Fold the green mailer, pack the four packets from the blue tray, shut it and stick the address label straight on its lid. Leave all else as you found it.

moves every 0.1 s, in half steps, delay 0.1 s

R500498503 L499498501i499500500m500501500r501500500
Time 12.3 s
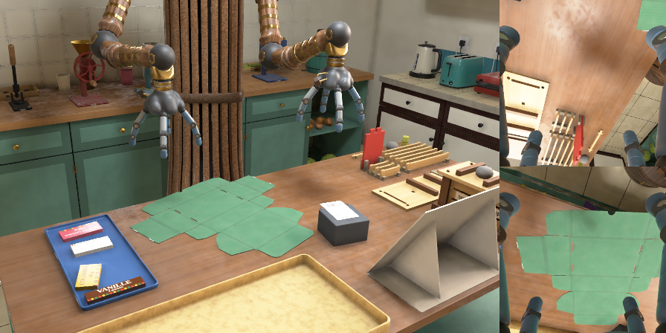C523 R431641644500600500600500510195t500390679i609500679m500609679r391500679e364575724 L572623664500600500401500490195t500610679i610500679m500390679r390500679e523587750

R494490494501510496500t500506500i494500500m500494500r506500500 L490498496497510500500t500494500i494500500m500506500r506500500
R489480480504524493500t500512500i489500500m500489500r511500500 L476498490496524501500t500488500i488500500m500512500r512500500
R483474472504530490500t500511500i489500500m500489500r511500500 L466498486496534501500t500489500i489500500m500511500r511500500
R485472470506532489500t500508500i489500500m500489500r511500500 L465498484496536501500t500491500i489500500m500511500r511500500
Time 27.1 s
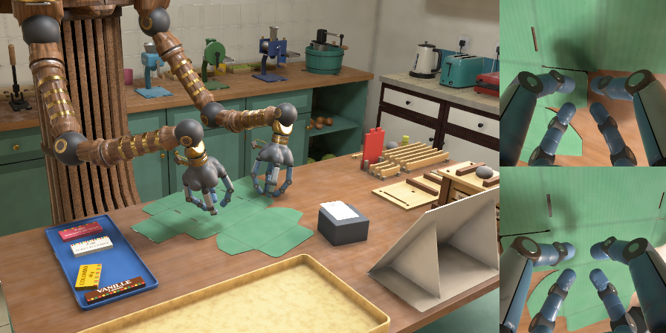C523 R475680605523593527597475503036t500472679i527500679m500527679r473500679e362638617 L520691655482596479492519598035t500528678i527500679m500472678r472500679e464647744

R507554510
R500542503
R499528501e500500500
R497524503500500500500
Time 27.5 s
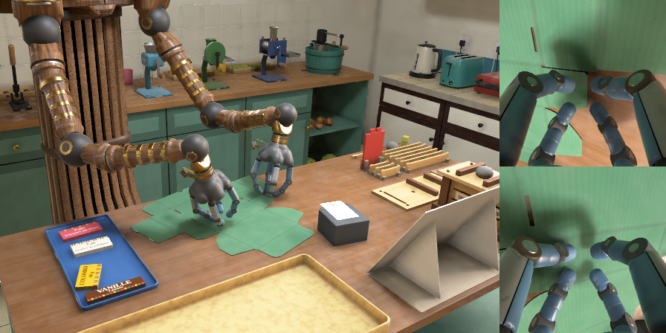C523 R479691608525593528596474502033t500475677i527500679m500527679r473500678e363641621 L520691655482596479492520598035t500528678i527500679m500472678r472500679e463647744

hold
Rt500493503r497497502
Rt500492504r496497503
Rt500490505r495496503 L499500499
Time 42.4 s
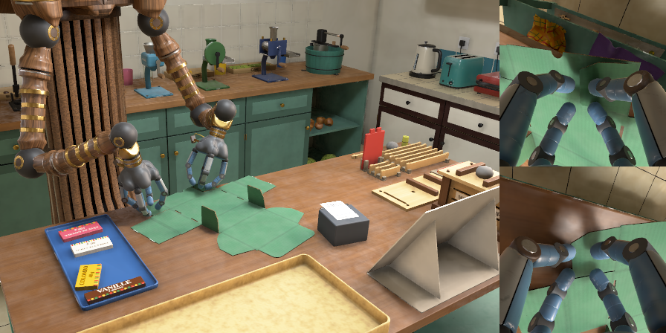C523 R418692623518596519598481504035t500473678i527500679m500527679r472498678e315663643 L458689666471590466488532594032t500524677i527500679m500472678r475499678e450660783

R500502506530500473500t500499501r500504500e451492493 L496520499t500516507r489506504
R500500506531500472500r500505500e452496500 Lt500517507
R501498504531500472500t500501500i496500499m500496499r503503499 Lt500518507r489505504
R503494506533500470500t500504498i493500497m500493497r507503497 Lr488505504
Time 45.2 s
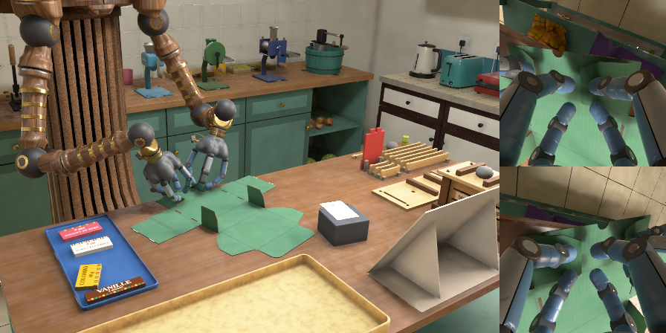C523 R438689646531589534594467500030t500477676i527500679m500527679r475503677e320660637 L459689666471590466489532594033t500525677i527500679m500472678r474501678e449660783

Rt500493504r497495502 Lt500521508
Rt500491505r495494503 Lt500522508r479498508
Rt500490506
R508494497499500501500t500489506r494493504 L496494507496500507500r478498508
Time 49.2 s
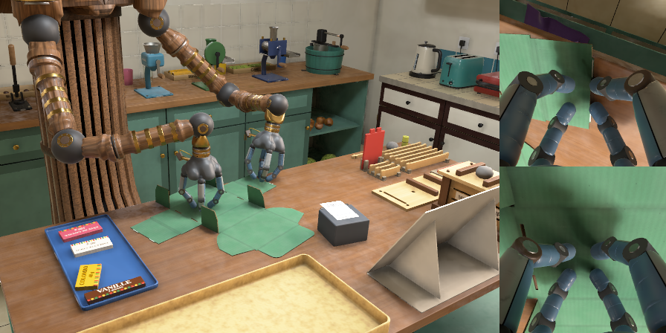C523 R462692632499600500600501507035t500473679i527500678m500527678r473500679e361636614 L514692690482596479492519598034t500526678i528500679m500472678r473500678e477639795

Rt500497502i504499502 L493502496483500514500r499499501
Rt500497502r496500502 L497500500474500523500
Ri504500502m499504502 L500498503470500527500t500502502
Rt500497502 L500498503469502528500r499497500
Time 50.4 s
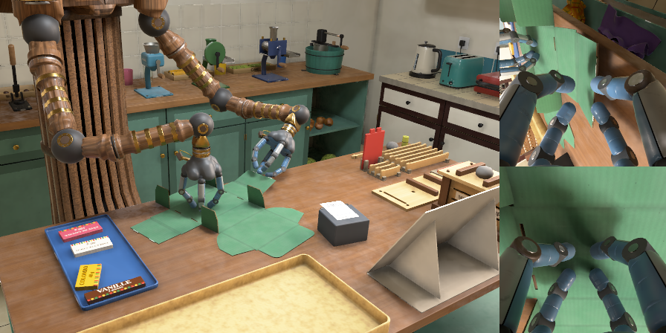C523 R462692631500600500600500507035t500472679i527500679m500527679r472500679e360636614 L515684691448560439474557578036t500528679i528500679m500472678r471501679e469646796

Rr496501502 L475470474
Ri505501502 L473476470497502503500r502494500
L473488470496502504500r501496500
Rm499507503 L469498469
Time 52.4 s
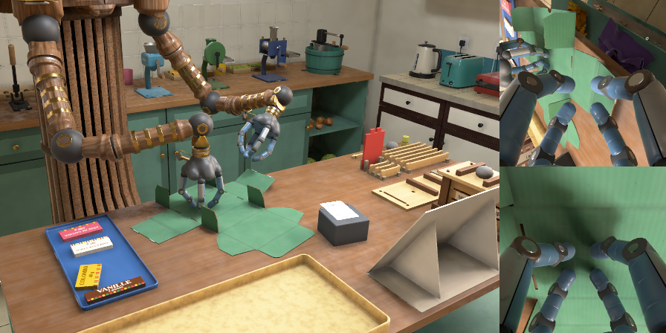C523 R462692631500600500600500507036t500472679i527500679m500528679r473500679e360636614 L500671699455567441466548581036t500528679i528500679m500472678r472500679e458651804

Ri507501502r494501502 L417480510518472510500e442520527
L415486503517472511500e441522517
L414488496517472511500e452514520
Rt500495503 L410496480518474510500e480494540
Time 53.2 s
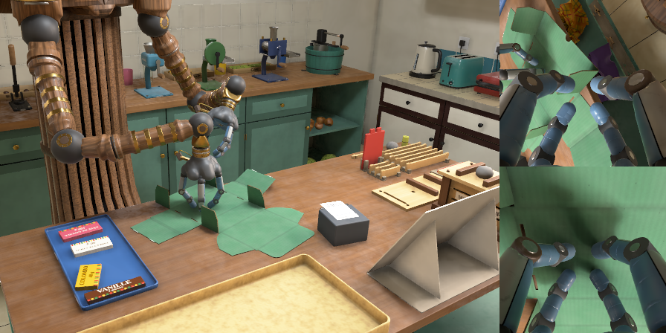C523 R462692631500600500600500507036t500473679i529500679m500528679r472500679e361636614 L463669694470578445430521568036t500528679i528500679m500472678r472500679e442654818

Rr495500502 L421538449510486504500e534486497
L444548457504490504500e514500489
Ri504501502 L469552469501496501500
Rr496500502 L489546483e506498500
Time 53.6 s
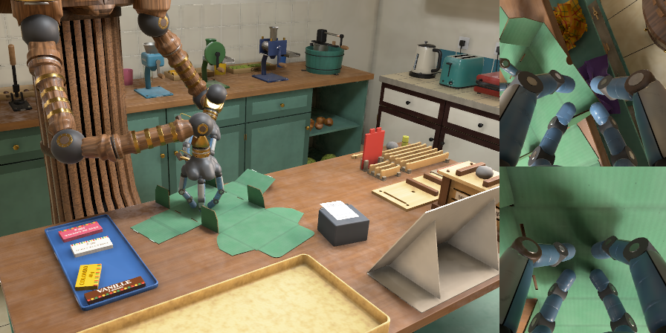C523 R462692631500600500600500507036t500473679i529500679m500528679r472500679e361636614 L450679684473581448424515563036t500528679i528500679m500472678r472500679e449651818

Rt500494502 L497534489e525482509
L500520494e525482509
Ri504500502 Le510492504
hold
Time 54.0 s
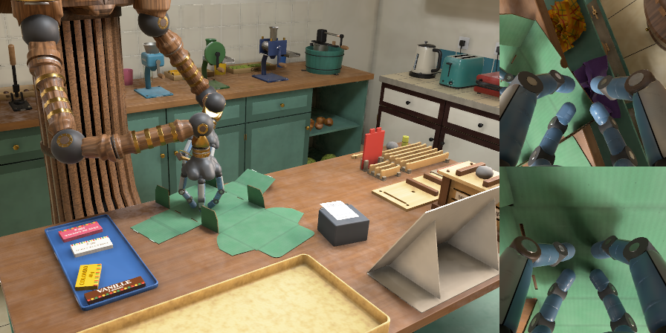C523 R462692631500600500600500507037t500472679i529500679m500528679r472500679e360636614 L449685682473581448424515563036t500528679i528500679m500472678r472500679e452649819

Rm500506502 L499500499
Ri503501502
hold
Rt500495502 L503496494
Rr497501502 L509488483500500503500
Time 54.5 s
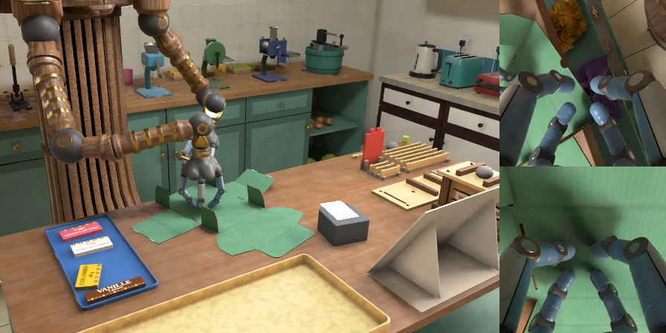C523 R462692631500600500600500507037t500472679i529500679m500529679r472500679e360636614 L449685682473581448424515563036t500528679i528500679m500472678r472500679e452649819

Rm500505502 L514476475500502506500
Rm500504502 L520464475500502506500
Ri502502502 L523458477500502506500
L526460477499502507500r501497500
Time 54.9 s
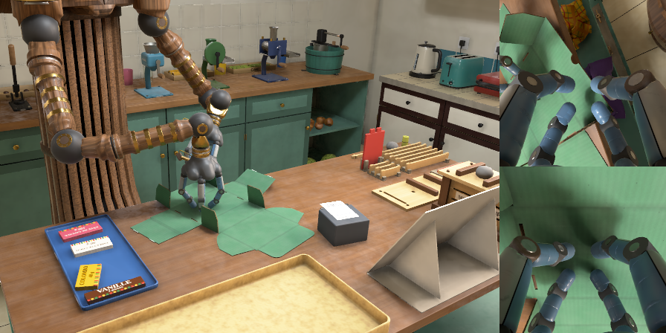C523 R462692631500600500600500507037t500472679i529500679m500529679r472500679e360636614 L453679677470580448424512564036t500528679i528500679m500472678r472503679e456649813

L530466473497502506500r501495500
Rt500496502m501503502 L534472469497502506500
L540478466499504507500
L541484465499504507500r498492501
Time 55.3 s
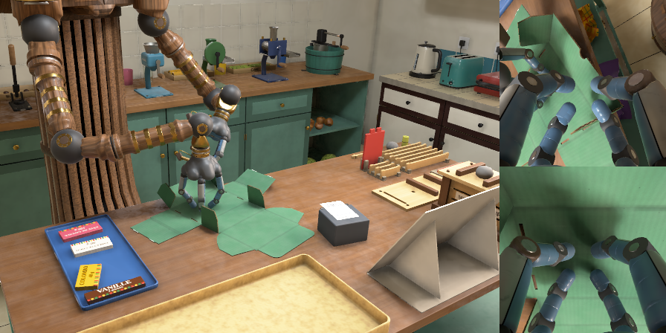C523 R462692631500600500600500507037t500472679i529500679m500529679r472500679e360636614 L459672672464578448424508565036t500528679i528500679m500472678r475506678e462648806

Ri501502502r498501502 L541490462497502506500
Rm501503502 L541496462496502504500r495491502
L543504463497502506500r493490503
Rm501502501 L541510465497502506500r492491503
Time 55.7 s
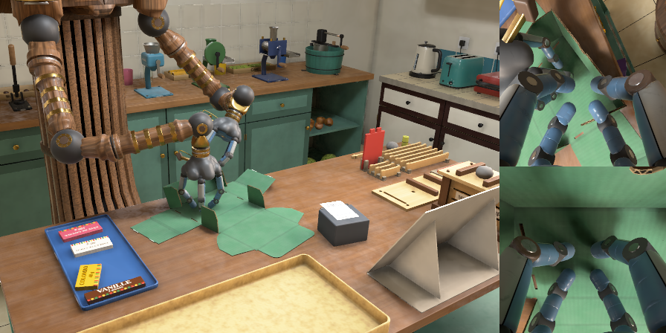C523 R462692631501600500600499507037t500472679i529500679m500529679r472500679e360636614 L468669664459575449425505566036t500528679i528500679m500472678r477501677e470645798

L535514468497502506500r491493503
Rt500497502r498502501 L528516475r491496503
Ri501503501 L527504476499500501500e523484480
L538478470r490499504
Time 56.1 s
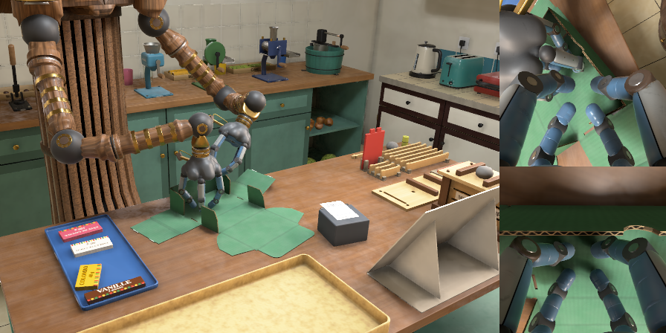C523 R462692631500600500600500507037t500472679i529500679m500529679r472500679e360636614 L476671658455573449426502568036t500528679i528500679m500472678r474495678e476641790

Ri500502501m501501501 L550464459503500497500
L557478449511502489500r498504501
L555496442518504482500r504505499
Ri500503500 L552504442523502477500r505505498e561424417
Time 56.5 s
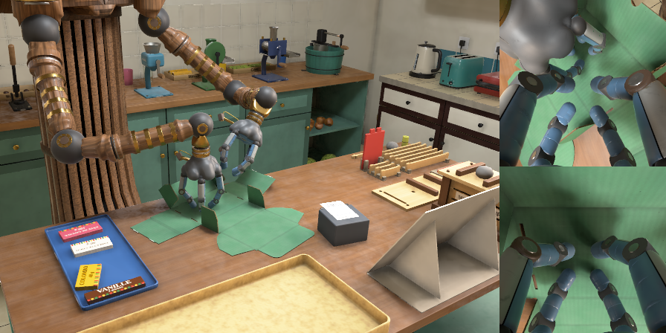C523 R462692631500600500600500507037t500472679i529500679m500529679r472500679e360636614 L487666649458578454427501569036t500528679i528500679m500472678r467496681e486633781

Rt500497501m501500500 L551504446524502476500e553422414
L555506445523502477500e540426407
Ri500502500 L561512439517502480500e526434404
Rt500498501 L564518437510500487500r501500500
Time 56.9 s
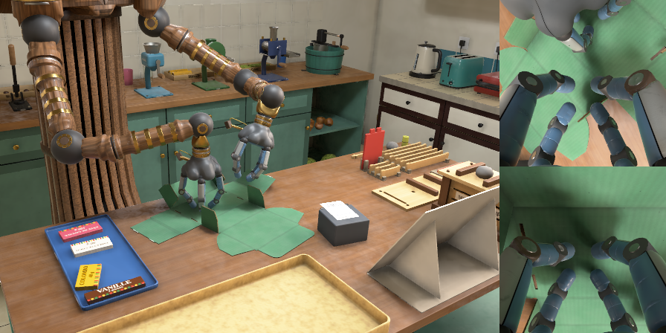C523 R462692631500600500600500506037t500472679i528500679m500529679r472500679e360636614 L500668637470591470429500571036t500528679i528500679m500472678r471500679e497617762

L562526441504498493500
L555542448
Rm501499500r498502500 L541554459
Ri499501500 L518560482
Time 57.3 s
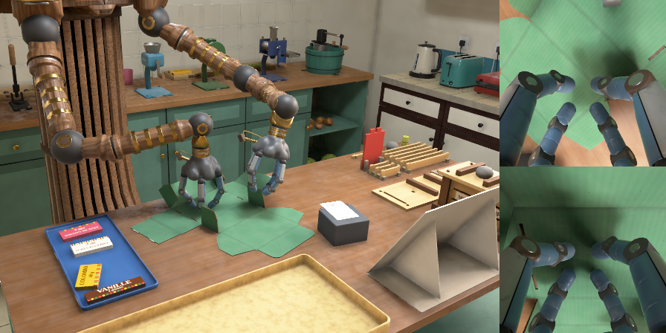C523 R462692631500600500600500506037t500472679i528501679m500529679r472500679e360636614 L512675625473592474429499571036t500528679i528500679m500472678r472500679e497609744

L501558499e489516491
Rm501498501r499501501 L494546506
Rt500499502 L497530506
hold
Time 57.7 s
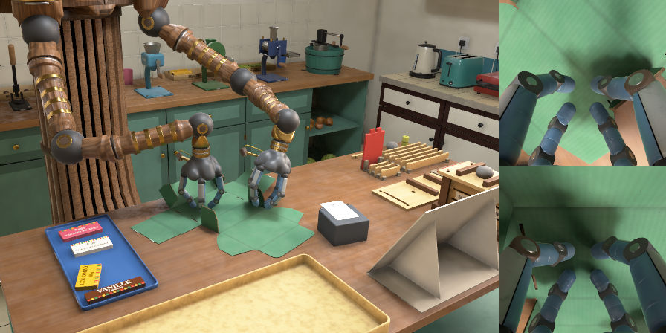C523 R462692631500600500600500506037t500472679i528501679m500529679r471501679e360636614 L513686624473593473429500571036t500528679i528500679m500472678r472500679e494611740

hold
Rt500499501i500499500m501498500r500500501
hold
Rr500499500
Rm501497500
hold
Rm501497499r500499500 L499502501
hold
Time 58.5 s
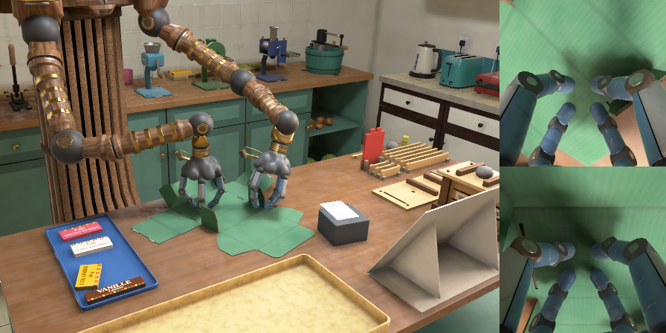C523 R462692631500600500600500506037t500472679i527500679m500528679r472501679e360636614 L513687624474593473429501570036t500528679i528500679m500472678r472500679e494612740

hold
Rt500499501r500498500
Ri501499500
Rr500497500 L489492506496498499500
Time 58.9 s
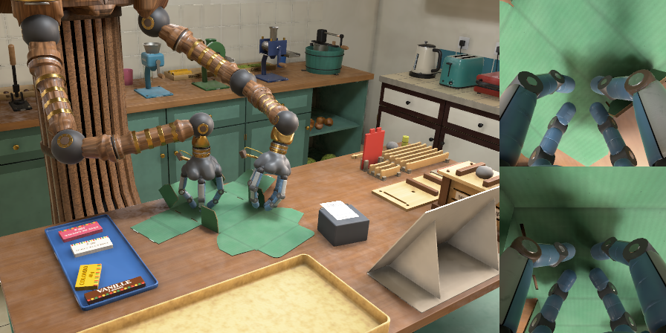C523 R462692631499600500600501506034t500473679i527501679m501526678r472501679e361636614 L513687624474593473429501570036t500528679i528500679m500472678r472500679e494612740

Ri501498501m500500501r500497501 L476482515493496496500
Rm500501501 L472470523486492494500
Rt500498501 L476460521480490491500
Rm500502501 L476458524477488491500r501504499
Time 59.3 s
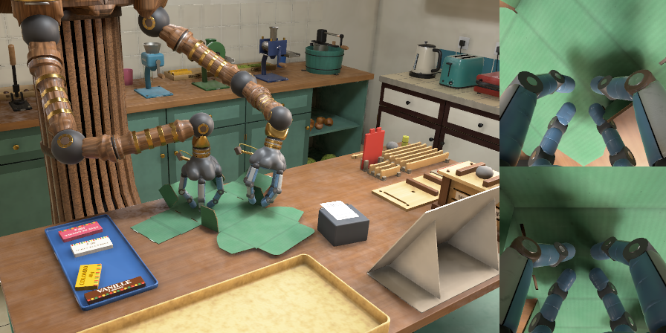C523 R462692631499600500600501506033t500473679i527500678m501526678r473500679e361636614 L510684627478592466427507568036t500528679i528500679m500472678r472496679e495616750

L470462527477486491500r501505499e487540583
Rm499503501 L463468531477486491500r502506499e479544583
Rm499504501 L460472534477486491500r502507499
Ri502498501 L459480535477486491500
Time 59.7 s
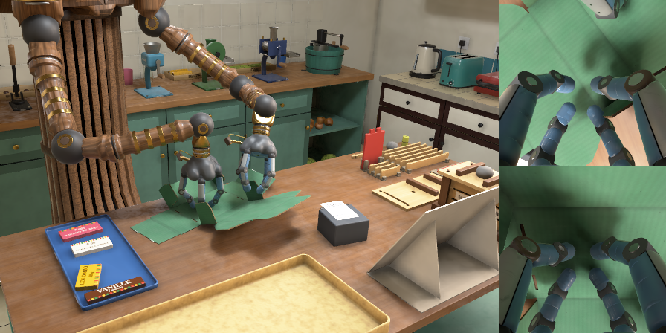C523 R462692631500600500600500506034t500472679i527500678m501526678r473500679e360636614 L505675632490586449422525558036t500528679i528500679m500472678r472494679e492625769

Rm499504501r499498501 L457486537477486491500r501509500
L455494537479486493500e436562566
L455504537480488491500r498510501
L456512538480488491500r496511501
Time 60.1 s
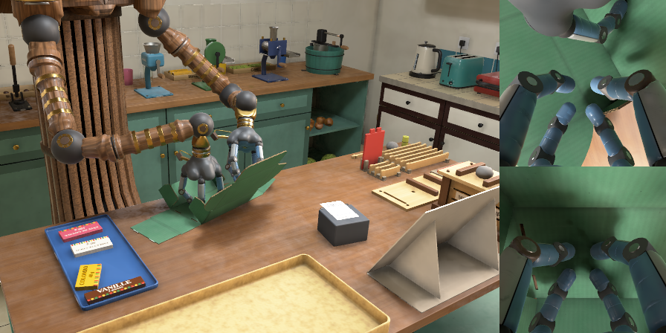C523 R462692631500600500600500506035t500472679i527500678m500527678r473500679e361636614 L497670639502576435419540544036t500528679i528500679m500472678r476495677e480639786

Ri502498502m500503502 L457514537480488494500r494512502
Rt500499502 L465516527484490496500r493511503
L473518518490492496500r492509503
Ri503498502r498498502 L486522508494496497500r491507504
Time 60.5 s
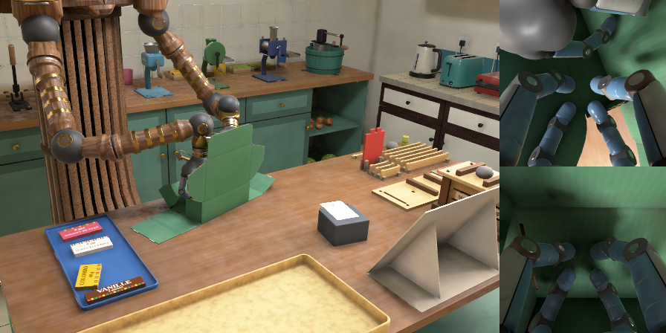C523 R462692631500600500600500507035t500472679i527500679m500527679r473500679e361636614 L489671647512565425419551531035t500528679i528500679m500473678r477502677e460652798

Rr498499501 L494524503m499499501r490506504
L497522500r488506505
Rt500498501 Lr485508506
Lr482509507
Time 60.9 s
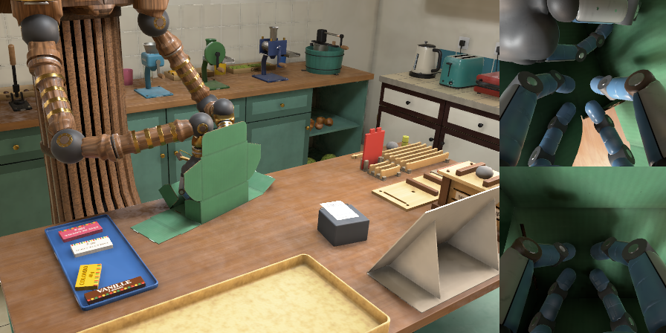C523 R462692631500600500600500507035t500473679i527501679m500528679r473500679e361636614 L487673648515562423420553527036t500528679i528500679m500472679r481499675e455654800

Ri504497501 Lr480509507
R496522501t500497501i505497501m500504501r496499501 Lr478509508
R492492503t500491501i511497501m500511501r490500501 Lr477510508
R486450506t500488501i514498501m500514501r487500501e496488484 L500516497r475510508
R479414507503500494500t500493500i508501500m500508500r492501500e487462456 Lr473510509
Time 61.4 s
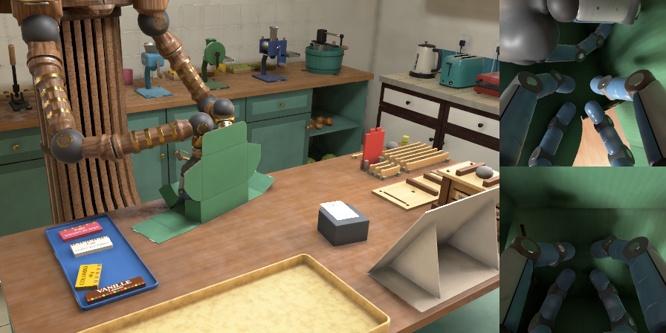C523 R462692632500600500600500507042t500469680i531498679m500531679r470499679e360636614 L487673648515563424420553528036t500528679i528500679m500472679r481499675e455654800

R472404511507498490500t500499499i501502499m500501499r499501499e473444436 Lr471510509
R466420511511498483500t500502499i497502499m500497499e449466449 Lr470510509
R462438510517496477500e427506477 Lr469510509
R460456511523494475500e414534501 Lr468511509
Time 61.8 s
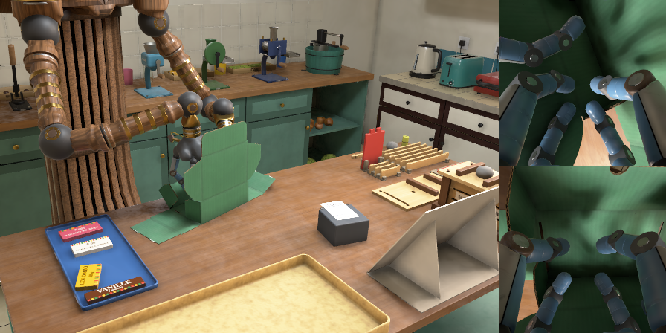C523 R457674634508600504599492507055t500463679i538499679m500538679r463500679e354628603 L487673648515563424420553528036t500528679i528500679m500472679r479499676e455654800

R463468511524494473500e411544515 Lr467511509
R465480513524490476500 Lr466511509
R465490513524486479500 Lr466511509
R467496513523482480500 Lr465512509
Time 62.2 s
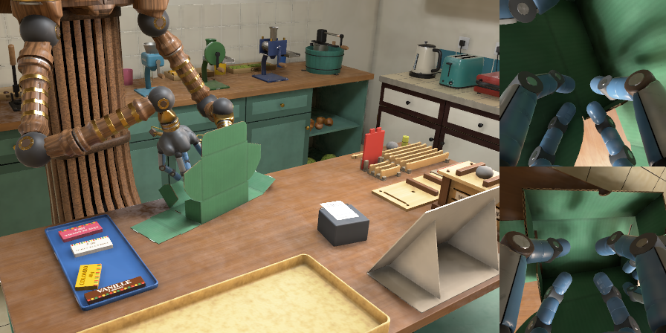C523 R449666637526594521595471509053t500464679i536500679m500536679r464500679e335637606 L487672648515563424420553528036t500528679i528500679m500472679r477499677e455654800

R472500514521478482500 Lr464512509
R476500513520476483500 Lr463512509
R477500511518474484500 Lr463512509
R477500511517474483500 Lr462512509
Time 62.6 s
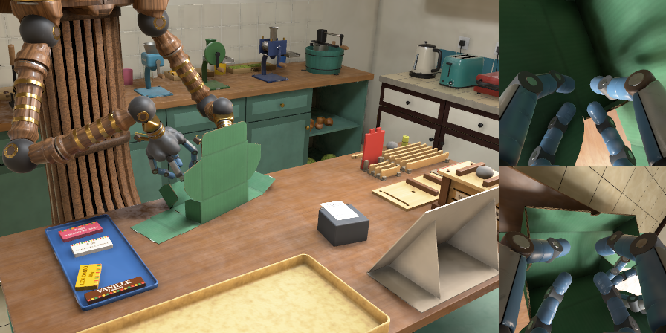C523 R443665640535585540588456518053t500464679i536500679m500536679r464500679e322644612 L487672648515563424420554528036t500528679i528500679m500472679r476499677e455654800

R477500511516474484500 Lr461513509
R477502511516472484500
R477502508514472486500 Lr460513509
R479504501511476489500 Lr460513509
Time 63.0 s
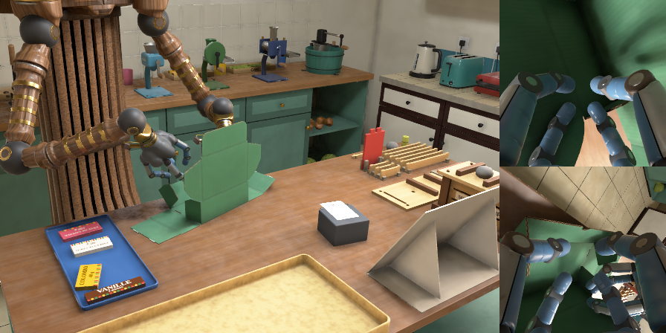C523 R438665643535575557576442529053t500464679i536500679m500536679r464500679e317648617 L487672648516563424420554528036t500528679i528500679m500472679r475499678e455654800

R482508496509482492500 Lr459513509
R486516494506490494500e492498500
R493524493501496499500e492500500 Lr458513508
R497518494 Lr458514508
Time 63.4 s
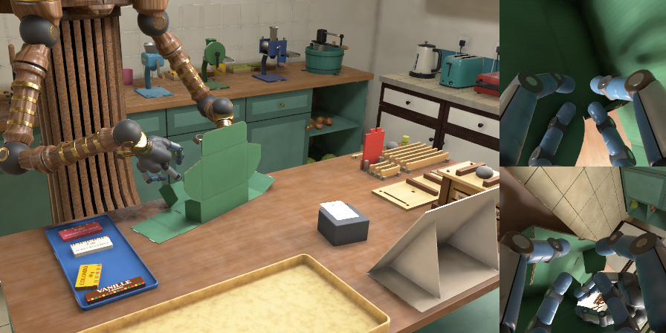C523 R433667642532568566567435535053t500464679i536500679m500536679r464500679e314649618 L487672648516563424420554528036t500528679i528500679m500472679r475499678e455654800

hold
Lr457514508
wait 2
Lr456514508
hold
R503502500 Lr455514508
Lr455515508
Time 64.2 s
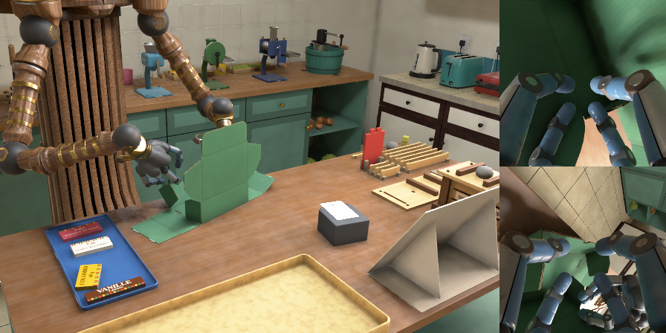C523 R433669642531568566567435535053t500464679i536500679m500536679r464500679e314649618 L487672648516563424420554528036t500528679i528500679m500472679r474499678e455654800

R501500501
Lr454515508
Lr454515507
R506502497
R514508489501502501500 Lr453515507
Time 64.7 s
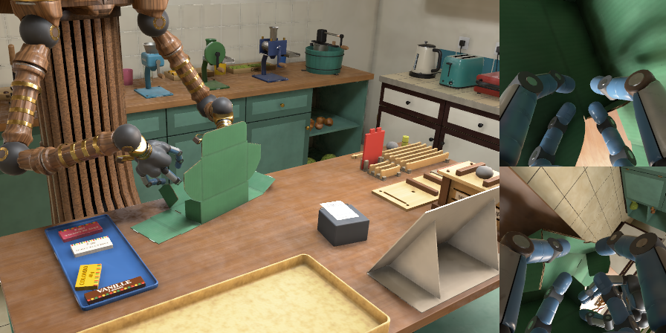C523 R434669642531568566567435535053t500464679i536500679m500536679r464500679e314649618 L487672648516563424420554528036t500528679i528500679m500472679r474500679e455654800

R521510479503506503500
R527502473504516507500
R528494472506524509500
R530494470506524509500
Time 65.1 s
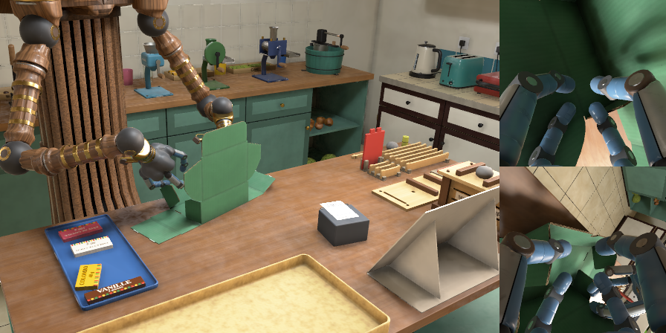C523 R439669637534568565573437527051t500466678i536500679m500536679r464500679e317648616 L487672648516563424420554528036t500528679i528500679m500472679r473500679e455654800

R531498469506524509500t500498501
R531500469506524506500t500498501
R528504469506522506500
R528506469504522507500t500498501e510494493 Lr453516507
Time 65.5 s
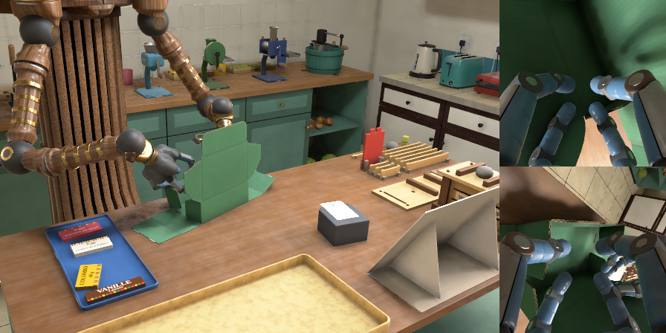C523 R445669630541567562580441511052t500465679i536500679m500536679r464500679e320647616 L487672648516563424420554528036t500528679i528500679m500472679r473500679e455654800

R528510469504522507500t500498501e510494493
R528514469506522506500e508498497
R526516475506518506500
R518514482503514503500
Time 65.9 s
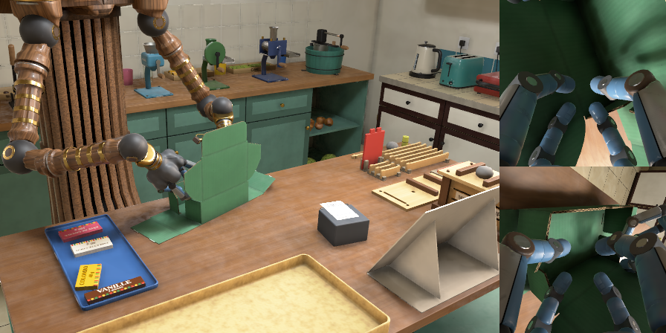C523 R451671623546567558584446495052t500464679i536500679m500536679r465500678e322646614 L487671648516563424420554528036t500528679i528500679m500472679r473500679e455654800

R513516487501510501500 Lr453516506
R509518494501506501500t500498500r493499503
R507522501r490499504
R506524506r486498505
